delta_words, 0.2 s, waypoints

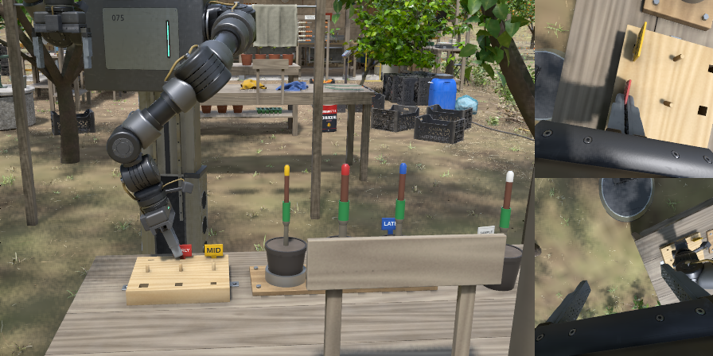R -494 102 1439, 0 100 0, 99 0 -13, 110. L -213 534 1302, 37 93 1, 8 -2 -100, 2. Base. Camera 588, 0 26 97, 100 0 0

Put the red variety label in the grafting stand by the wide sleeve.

R left 1 down 1 L up 26 tipaway 1 close 2 B500500500
